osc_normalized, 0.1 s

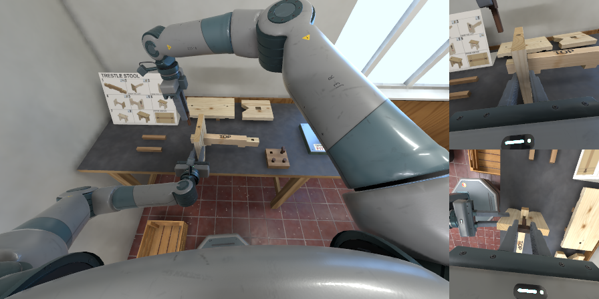R 633 130 273, -2 -8 -100, 99 -12 -1, 29. L 554 89 124, 94 -10 -34, -10 -99 0, 26. Base. Head -4 54. Camera 129 -2 702, 58 -4 -81, -7 -100 0

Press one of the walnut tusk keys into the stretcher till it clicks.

[-0.002, -0.016, -0.072, 0.000, 0.000, 0.000, 0.70, 0.000, 0.000, 0.000, 0.000, 0.000, 0.000, 0.76, 0.000, 0.000, 0.000, 0.000, 0.000]
